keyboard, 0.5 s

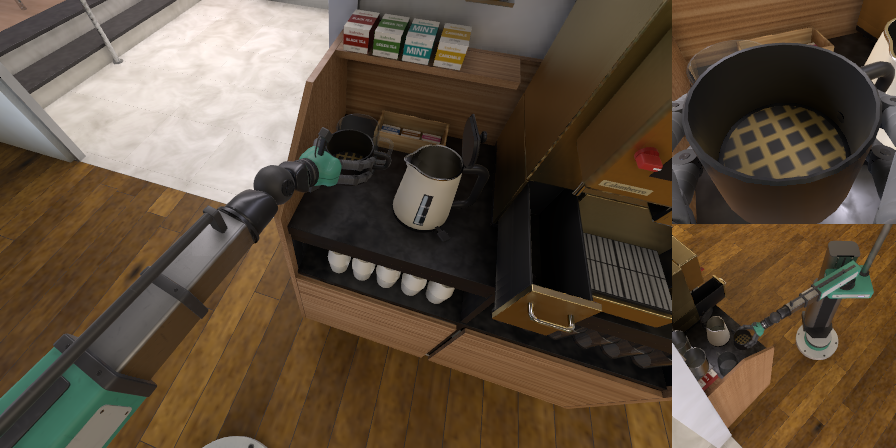R 32 509 542, 58 39 72, 78 0 -62, 106, tips 18 -63 148, 18 60 147, -18 63 147, -18 -63 147. Camera 703, 1 83 56, 100 -1 0

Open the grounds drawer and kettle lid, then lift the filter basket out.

> f23 x15
